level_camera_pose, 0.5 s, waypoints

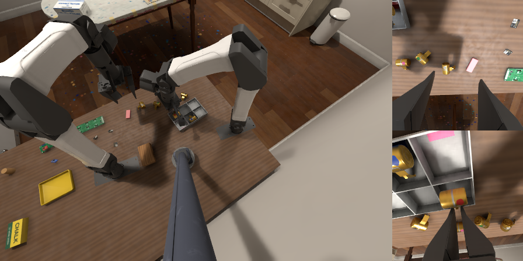R -113 575 332, -18 95 25, -82 0 -58, 11. L -297 466 325, 1 100 -4, -94 -1 -33, 75. Camera 619, 0 93 36, 100 0 0
R472644333482595525418500442011 L426616331501600496406499467075

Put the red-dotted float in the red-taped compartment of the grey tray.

R472649333482595525419500442008
